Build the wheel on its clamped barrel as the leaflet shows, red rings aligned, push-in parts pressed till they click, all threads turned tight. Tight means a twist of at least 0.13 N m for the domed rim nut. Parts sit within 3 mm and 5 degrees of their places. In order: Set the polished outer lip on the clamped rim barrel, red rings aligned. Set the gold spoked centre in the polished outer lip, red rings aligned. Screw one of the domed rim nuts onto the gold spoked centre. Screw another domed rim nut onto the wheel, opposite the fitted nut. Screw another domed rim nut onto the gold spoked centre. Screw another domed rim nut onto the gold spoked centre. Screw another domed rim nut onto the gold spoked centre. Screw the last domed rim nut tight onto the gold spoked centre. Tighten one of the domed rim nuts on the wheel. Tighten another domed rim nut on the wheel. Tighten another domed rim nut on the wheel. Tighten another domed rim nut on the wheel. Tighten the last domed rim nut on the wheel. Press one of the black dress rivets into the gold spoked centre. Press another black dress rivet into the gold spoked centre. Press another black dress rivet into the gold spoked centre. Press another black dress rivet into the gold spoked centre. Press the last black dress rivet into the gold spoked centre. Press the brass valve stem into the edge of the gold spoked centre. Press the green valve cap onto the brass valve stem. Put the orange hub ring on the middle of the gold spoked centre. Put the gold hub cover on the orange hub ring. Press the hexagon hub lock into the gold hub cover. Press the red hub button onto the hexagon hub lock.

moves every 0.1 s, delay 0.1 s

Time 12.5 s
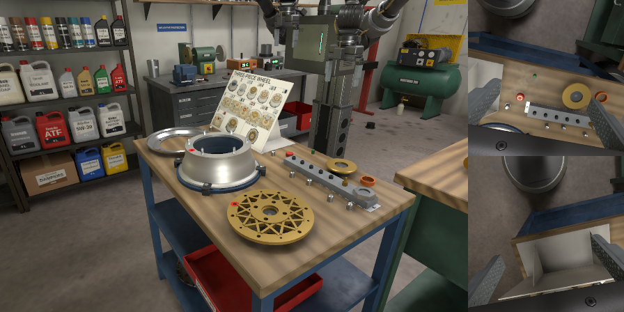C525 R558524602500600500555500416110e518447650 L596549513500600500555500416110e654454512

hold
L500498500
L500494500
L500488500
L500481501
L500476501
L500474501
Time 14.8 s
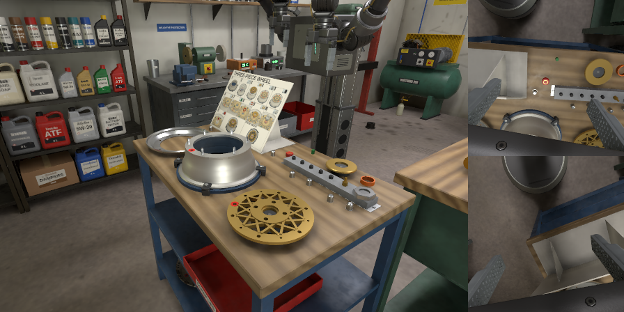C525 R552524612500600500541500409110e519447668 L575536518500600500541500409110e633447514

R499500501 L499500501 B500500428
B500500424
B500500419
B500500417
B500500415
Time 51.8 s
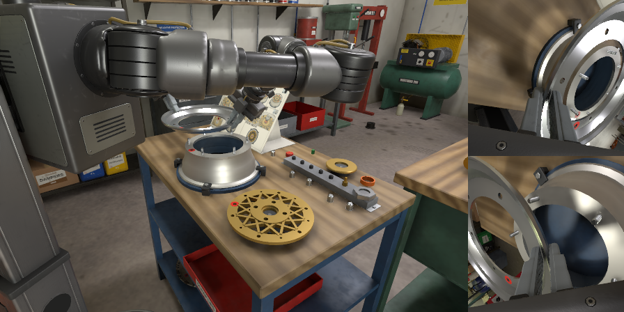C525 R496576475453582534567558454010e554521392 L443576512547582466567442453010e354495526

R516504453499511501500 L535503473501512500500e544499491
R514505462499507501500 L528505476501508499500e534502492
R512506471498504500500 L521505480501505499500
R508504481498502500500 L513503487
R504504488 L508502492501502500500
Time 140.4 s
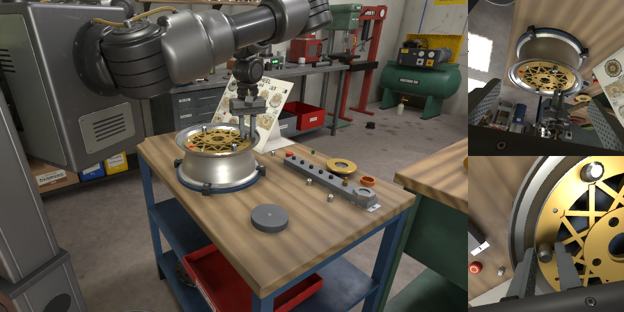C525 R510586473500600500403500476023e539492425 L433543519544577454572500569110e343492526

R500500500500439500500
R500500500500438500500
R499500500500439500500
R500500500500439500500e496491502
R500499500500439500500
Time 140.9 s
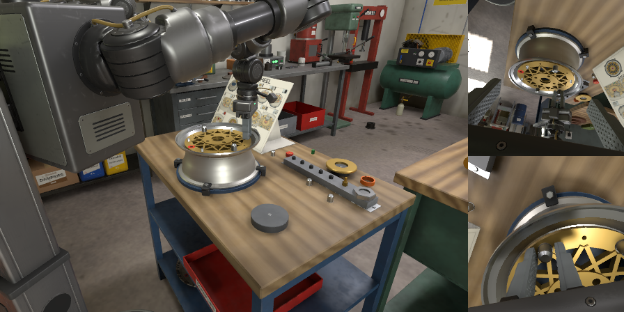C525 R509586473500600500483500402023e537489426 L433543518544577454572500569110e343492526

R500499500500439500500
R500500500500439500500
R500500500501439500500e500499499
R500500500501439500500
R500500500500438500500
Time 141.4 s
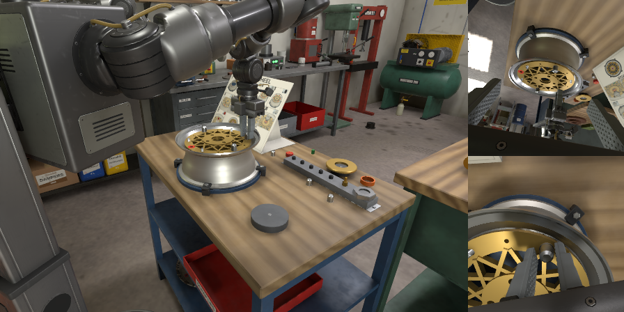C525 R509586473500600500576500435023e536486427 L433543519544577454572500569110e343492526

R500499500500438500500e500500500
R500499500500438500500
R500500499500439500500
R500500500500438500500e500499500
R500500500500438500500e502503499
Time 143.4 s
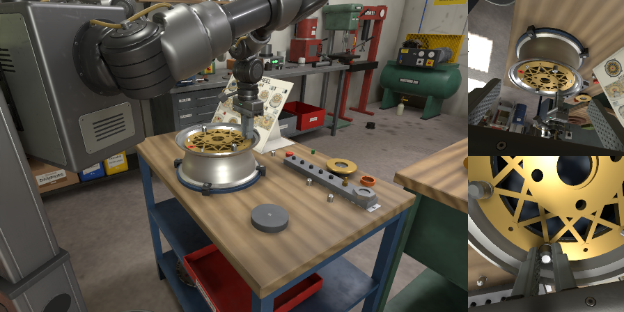C525 R510586473500600500445500583016e535484427 L433543518544577454572500569110e343492526

R500500500500535500500
R500500500500553500500
R500500500500560500500e503507499
R500500500500561500500
R500500500500562500500
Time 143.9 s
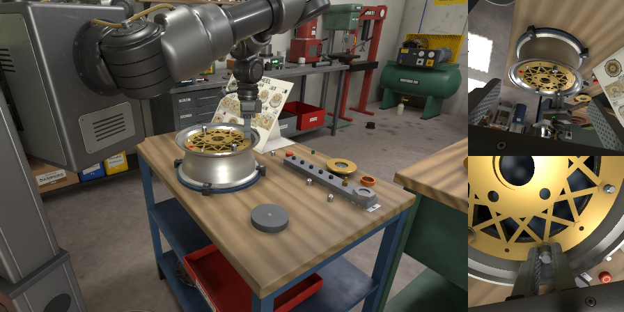C525 R510586473500600500512500599016e536486426 L433543518544577454572500569110e343492526

R500500500500562500500
R500500500500562500500e503507499
R500500500500561500500
R500500500500561500500
R500500500500561500500
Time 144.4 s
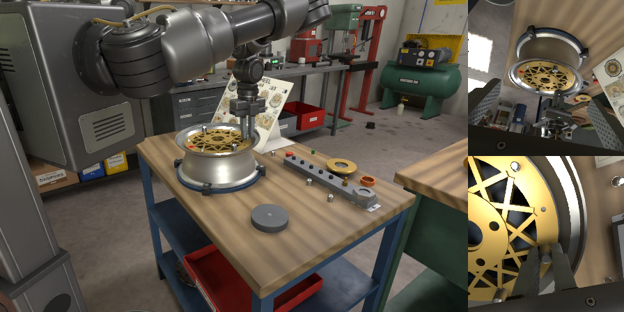C525 R510586473500600500592500539016e538490426 L433543518544577454572500569110e343492526

R500500500500561500500e502506499
R499500500500562500500
R499500500500562500500
R499500500500561500500e500499500
R499500500500561500500e499494500
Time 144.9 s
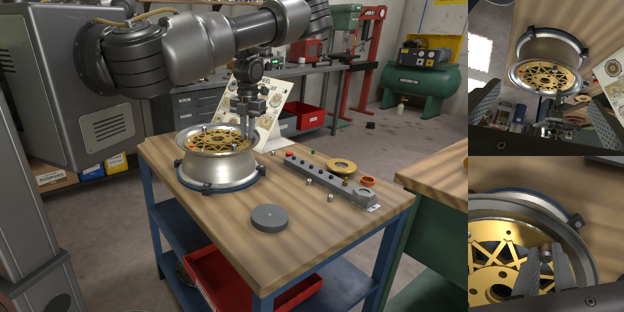C525 R510586473500600500586500448016e539494425 L433543519544577454572500569110e343492526

R499500500500561500500
R499500500500561500500
R499500500500562500500e500499500
R499500500500561500500e499497501
R499500500500561500500
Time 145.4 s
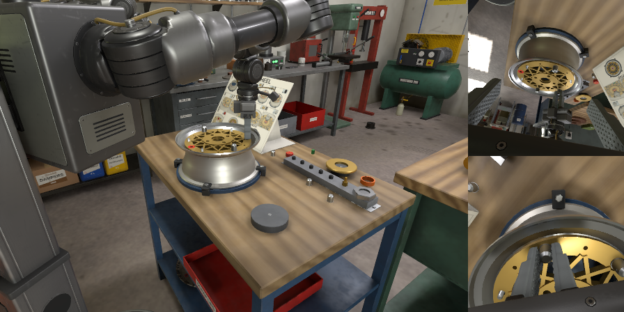C525 R510586473500600500487500401016e539494425 L434543518544577454572500569110e343492526

R499500500500561500500e502505499
R499500500500561500500e499496500
R499500500501561500500
R499500500501561500500e501501499
R499500500500562500500
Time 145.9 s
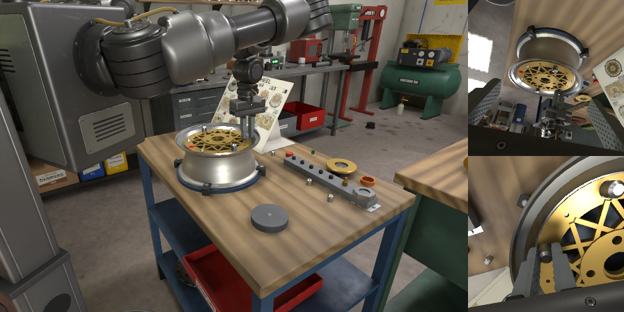C525 R510586473501600500408501461016e539493426 L433543518544577454572500569110e343492526

R499500500500562501500e499497500
R499500500501562501500
R499500500501548500500
R500500500500526500500e501500499
hold
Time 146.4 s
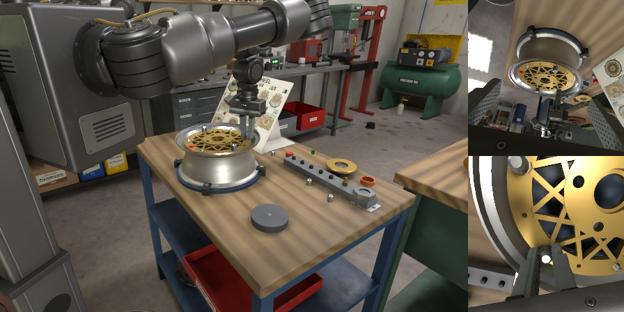C525 R510586473500600500414500551016e539494425 L433543518544577454572500569110e343492526

hold
R500500500500500500500
R500500500500500500510
R500500500500500500508
hold
hold
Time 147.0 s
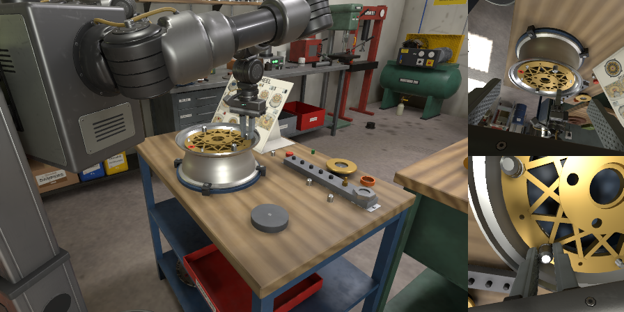C525 R510586473500600500416500554025e539494425 L433543518544577454572500569110e343492526

R500500500500496500500
R500500500500477500500
R500500500500455500500
R499499500500442500500
R499499500500439500500e497490501
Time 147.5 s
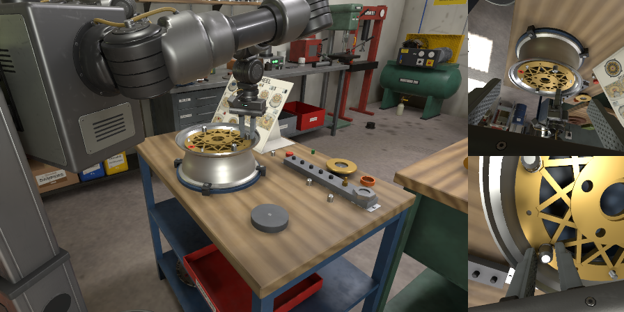C525 R510586473500600500404500527024e539493425 L433543518544577454572500569110e343492526

R500499500500439500500
R500500500500439500500
R500500500500439500500e496492502
R500500500500438500500
R500500499500439499500
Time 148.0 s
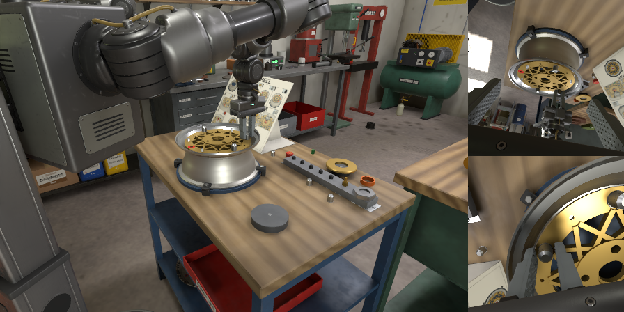C525 R510586473500600500428500431024e537489426 L433543518544577454572500569110e343492526

R500500500500439500500e496491502
R500500500500439500500
R500499500500438500500e499497500
R500499500500438500500
R500500500500439500500
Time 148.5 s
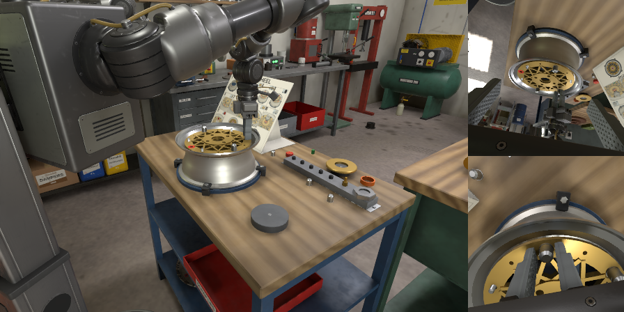C525 R510586473500600500513500401024e536486427 L433543518544577454572500569110e343492526

R500500500500439500500e500499500
R500500499500439500500e502503499
R500500499500438500500
R500500500500438500500
R500500500500438500500e501501499
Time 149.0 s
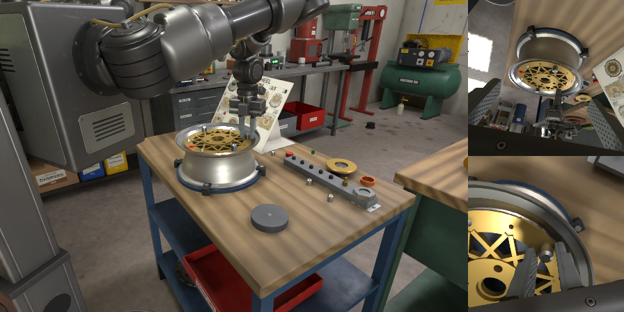C525 R510586473500600500596500472024e536486427 L433543518544577454572500569110e343492526

R500500500500439500500
R500500500500439500500
R500499500500439500500e501500499
R500500500500439500500
R500500500500439500500
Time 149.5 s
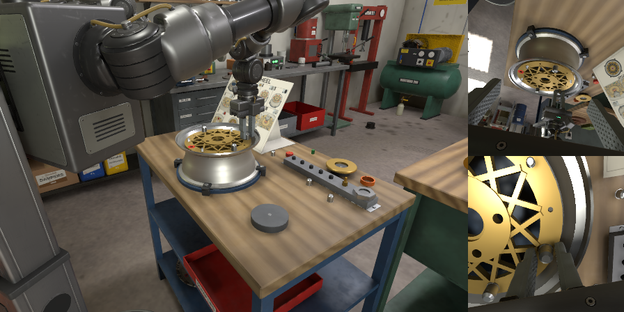C525 R510586473500600500579500562024e536486427 L433543518544577454572500569110e343492526

R500500500500439500500e500500500
R499500500500439500500
R500500499500439500500
R500499500500442500500
R500500499499461500500
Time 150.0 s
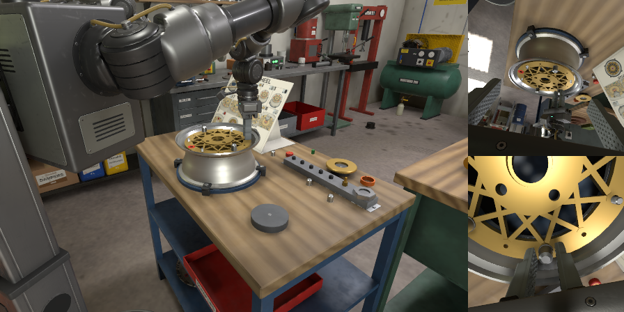C525 R510586473500600500487500599024e535485427 L433543518544577454572500569110e343492526

R499500500500484500500
R500500500500497500500
R501499500500500500476
hold
R500500500
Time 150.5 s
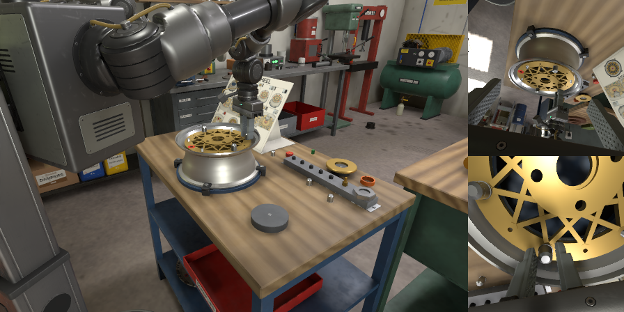C525 R510586473500600500445500583024e535484427 L433543519544577454572500569110e343492526

hold
R500500500500504500500
R500500500500523500500
R500500500500545500500
R500500500500558500500
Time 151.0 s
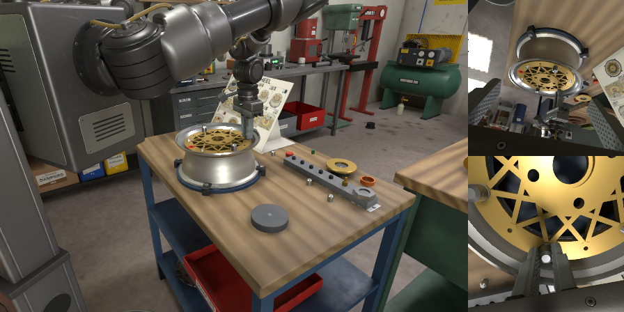C525 R510586473500600500454500589016e535485427 L433543518544577454572500569110e343492526

R500500500500561500500
R500500500500562500500
R500500500500562500500
R500500500500561500500
R500500500500561500500e503507499
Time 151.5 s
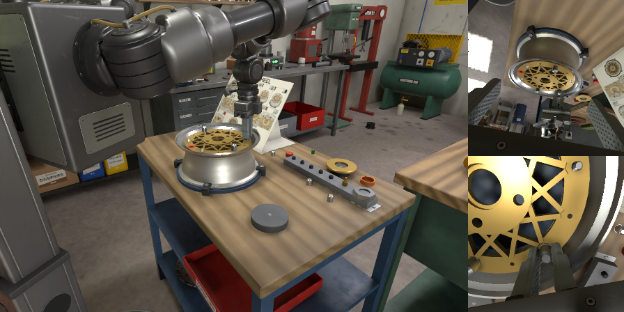C525 R510586473500600500552500586016e537490426 L433543518544577454572500569110e343492526

R499500500500561500500
R499500500500562500500
R499500500500562500500e502506499
R500500500500561500500
R499500500500561500500e500500500
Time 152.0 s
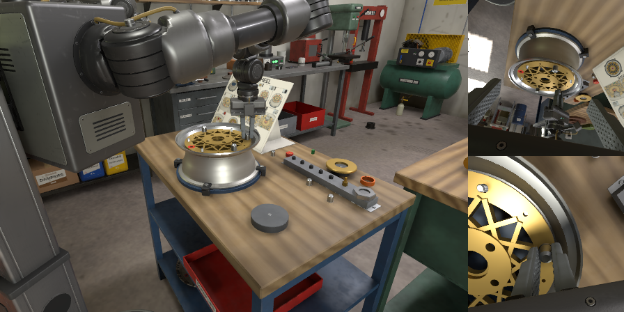C525 R510586473500600500600500498016e539493425 L433543518544577454572500569110e343492526

R500500500500562500500e499496500
R499500500500562500500
R499500500500562500500
R499500500500561500500e500499500
R499500500500561500500e499497501
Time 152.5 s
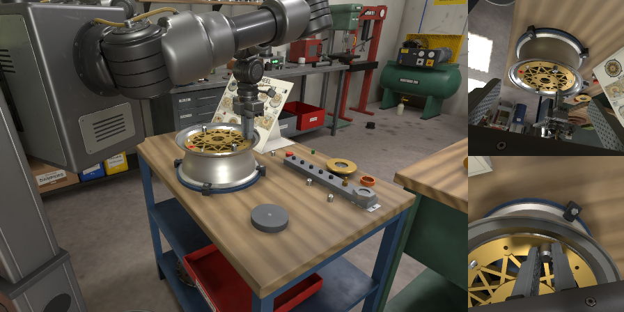C525 R510586473500600500557500418016e539494425 L433543518544577454572500569110e343492526

R499500500500561500500
R499500500500561500500e502505499
R499500500500561500500e499496500
R499500500500561500500
R499500500500562500500e501501499
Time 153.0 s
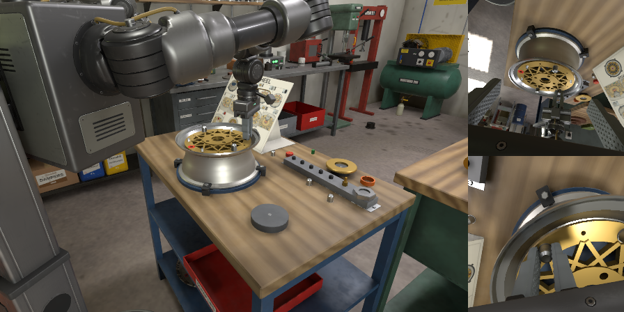C525 R510586473500600500448500414016e539494425 L433543518544577454572500569110e343492526

R499500500500561500500e501504500
R499500500500561500500e499495500
R499500500500562500500
R499500500500562500500
R500500500500558500500e503506498
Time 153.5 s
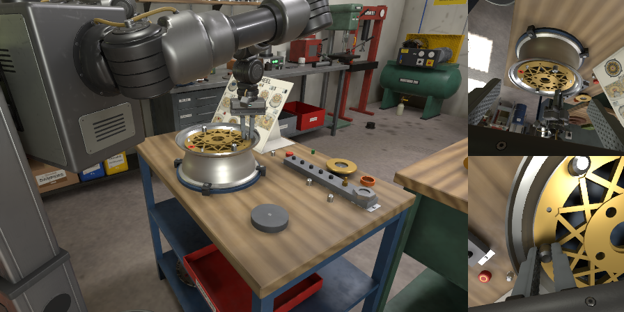C525 R510586473500600500400500502016e539493426 L433543518544577454572500569110e343492526

R500500500501538500500
hold
R500500500500503500500
hold
hold
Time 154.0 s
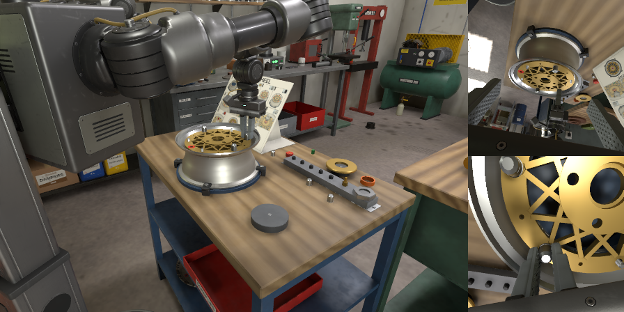C525 R510586473500600500416500554016e539495425 L433543518544577454572500569110e343492526

R499500500500500500510
R499500500500500500508
hold
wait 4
R500500500
hold
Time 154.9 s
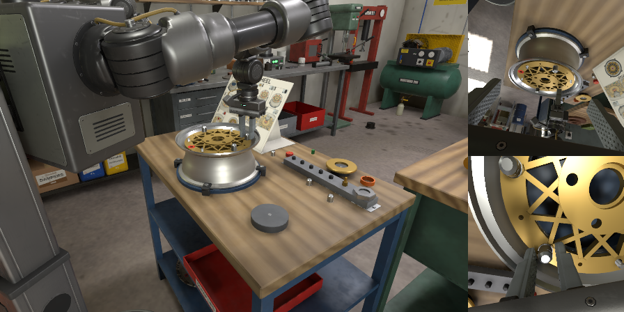C525 R509586473500600500416500554024e539495425 L433543518544577454572500569110e343492526

R501499500
R500495500
R500490500
R502484502501498500500
R507479507501495499500e498483497
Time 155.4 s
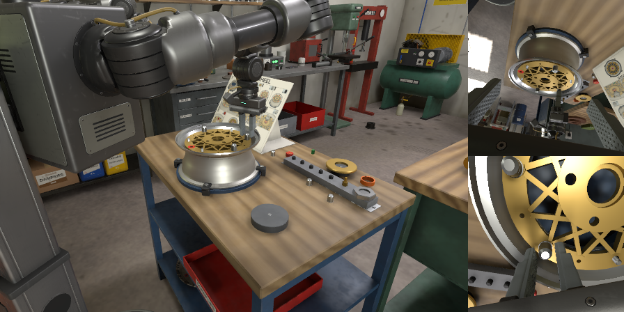C525 R510584473500600500416500554024e539494425 L433543519544577454572500569110e343492526

R516479516502489499508e495480499
R525485527504482498500e494486503
R532496535505477498500e496498505
R536508539507473497500e497505507
R535521538508470498500
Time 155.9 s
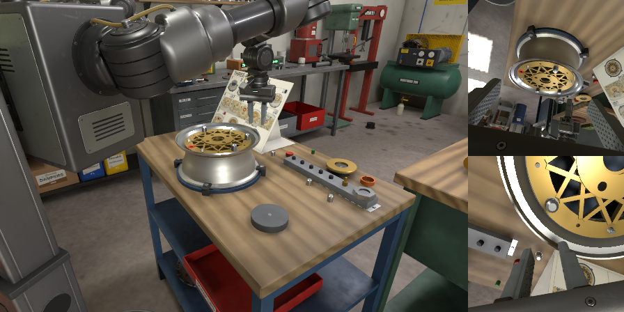C525 R518577483501600505406500534032e538488425 L433543518544577454572500569110e343492526

R532531534508469499500
R526541528508470500500
R520549524508470500500
R515551519508473500500
R512547515506478501500
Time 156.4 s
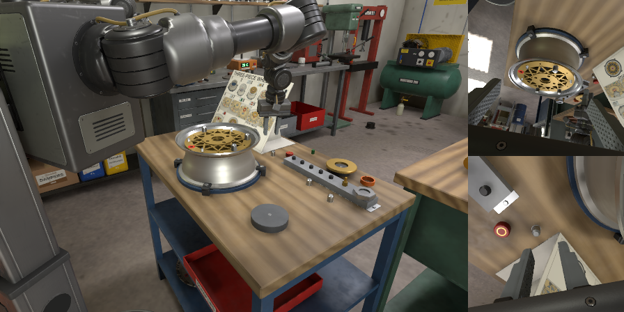C525 R534595500495598518402499479032e537499430 L433543518544577454572500569110e343492526

R508536510505485501500
R504525505503491500500
R501514502502496500500
hold
hold
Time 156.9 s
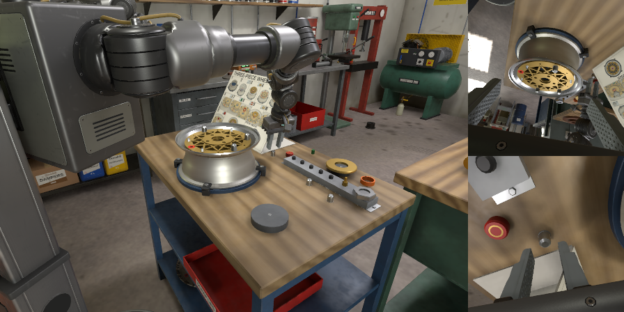C525 R537609503490597522408500460032e536511433 L433543519544577454572500569110e343492526

hold
R500503500
R500506500
R500511500
R500514500
R500514500
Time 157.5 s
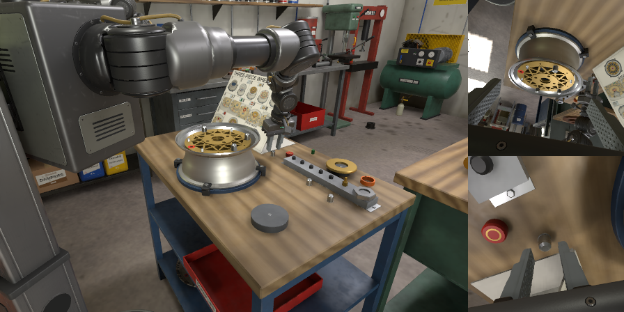C525 R537611503490597522408500460032e536513433 L433543518544577454572500569110e343492526

R500510499
R500505500
hold
R500500500
R500499500500500500468
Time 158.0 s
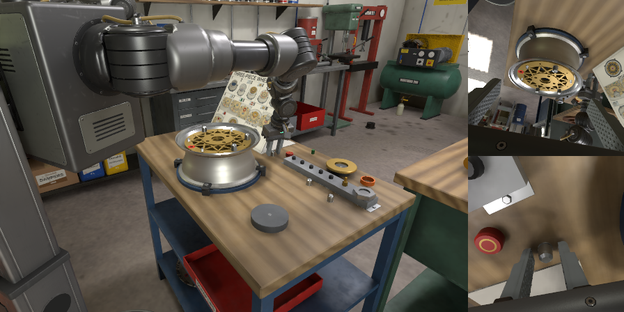C525 R537616503490597522408500460032e535516434 L433543518544577454572500569110e343492526

hold
hold
R500500499
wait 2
R500500500
hold
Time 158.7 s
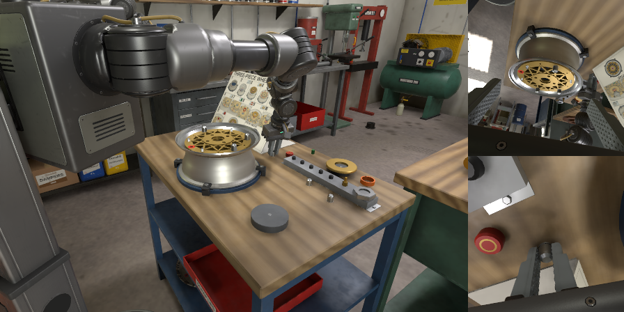C525 R537616503490597522408500460016e535516434 L433543518544577454572500569110e343492526

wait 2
R500494500
R499487500500499500500
R496474499500497500500
R492464496500494500500
R487453494500489500500
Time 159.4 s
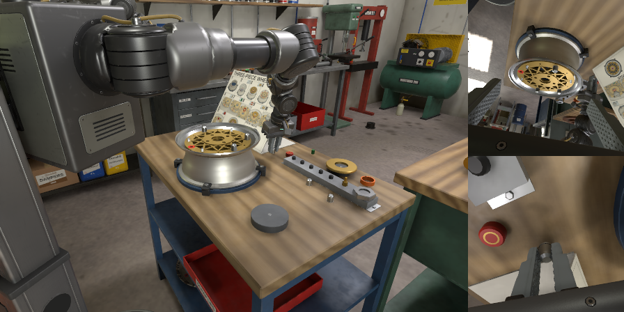C525 R536611503490597522409500459016e536513433 L433543519544577454572500569110e343492526

R482449492500485500500
R477448490499482500500
R473449489499480500500
R469457487499479500500e497465493
R463466484499479501500e497470493
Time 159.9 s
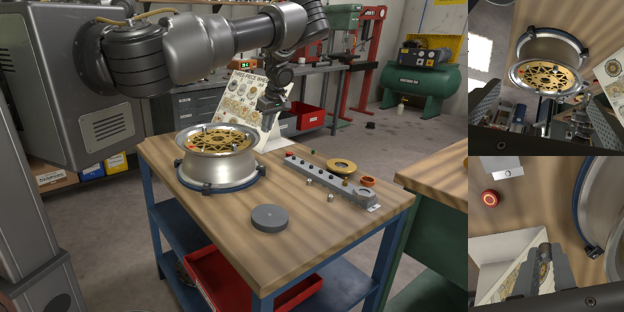C525 R527587499485597519422501437016e538496427 L433543518544577454572500569110e343492526

R456479480499479501500e497479495
R451489478500479501500e497485497
R447496477500479500500e496491501
R445499477500479500500e494493505
R444500476499479500500e492495509
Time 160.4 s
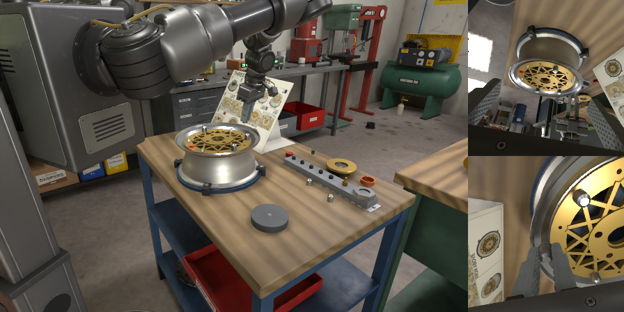C525 R506577490480597513449501414016e537486425 L433543518544577454572500569110e343492526

R444500476499479501500e489494512
R445500476499479501500
R445500476500479501500
R447502477500480501500
R450504478500481500500
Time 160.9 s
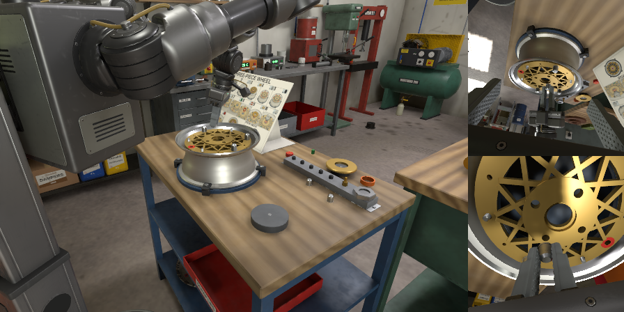C525 R479577478476597505482500402016e531483431 L433543518544577454572500569110e343492526

R460507482500485500500
R470509487500489500500e484502517
R483510492500494501500
R493508496
R498505499500499501500
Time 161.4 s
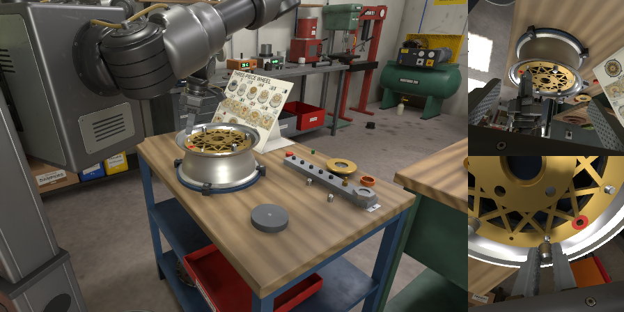C525 R460580471476597499505500400016e523484440 L433543519544577454572500569110e343492526

R500502500
hold
hold
R500501500
R501503499
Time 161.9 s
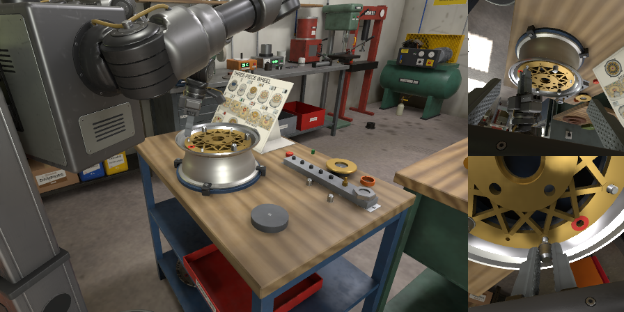C525 R460582470475597499506500400016e523485441 L433543518544577454572500569110e343492526

R501506499
R501508499
R500508500
R500506500
hold
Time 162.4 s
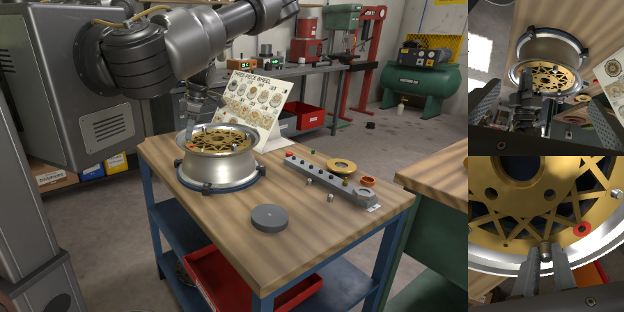C525 R460585470475597499506500400016e523487441 L433543519544577454572500569110e343492526

R500501499
hold
hold
R500501499500500500510
hold
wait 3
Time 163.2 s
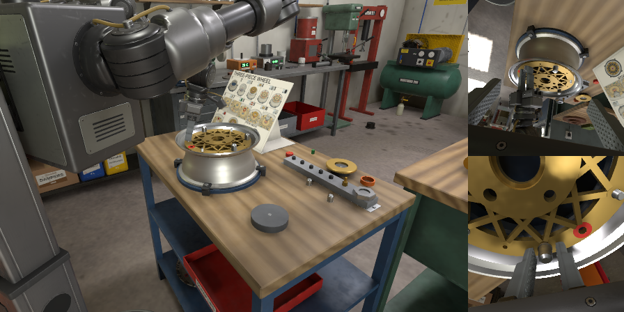C525 R460585470475597499506500400026e523488442 L433543518544577454572500569110e343492526

R500500500
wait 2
R500500500500498497500
R500500500500494493500
R500499500502486489500
R499499500503477486500
R499499500504465488500e467482517
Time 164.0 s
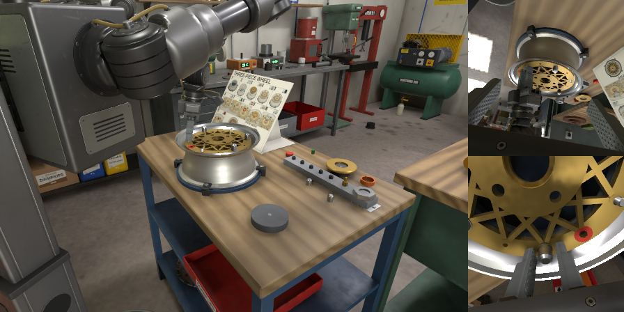C525 R460585470485599498519501402026e518485445 L433543518544577454572500569110e343492526

R500499500503455493500
R501500500501447497500
R501500500500445499500e488491504
R501500500501444499500
R500500500501444500500
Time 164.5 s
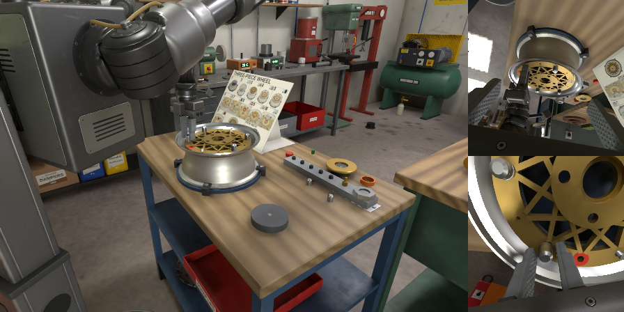C525 R461585470497600496584500446026e507480450 L433543518544577454572500569110e343492526

R499500500501444500500e488493503
R500500500501444500500
R501499500501444500500
R500499499501444500500e492492500
R500500500501444500500
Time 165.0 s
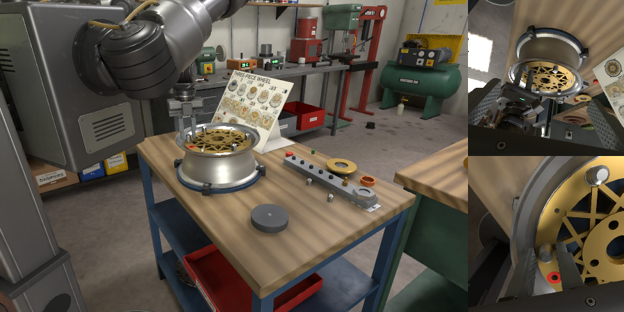C525 R460585470501600497596500529026e502476452 L433543518544577454572500569110e343492526

R500500500501444501500
R499500500500444501500e496493499
R500500500500444501500
R500500499500444501500
R500499500500445501500e498496499
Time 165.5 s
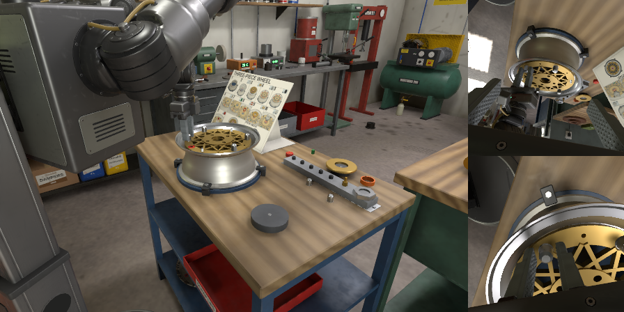C525 R460585470502600499523500597026e499472451 L433543518544577454572500569110e343492526

R500499500500444501500
R500500500500444501500e506504499
R500500499500449501500
R501500500500460500500
R500500500500474500500
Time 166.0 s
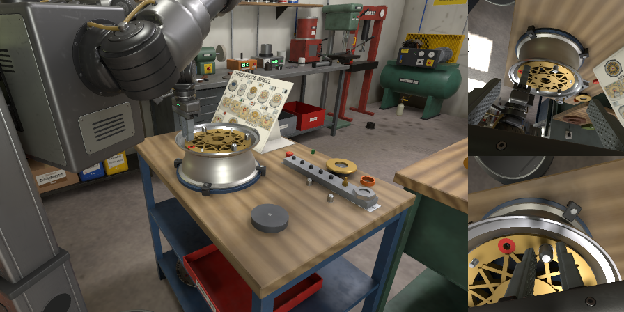C525 R460585470500600500437500578026e501473451 L433543519544577454572500569110e343492526

R500500500499488500500
hold
R500500500500500500500
hold
hold
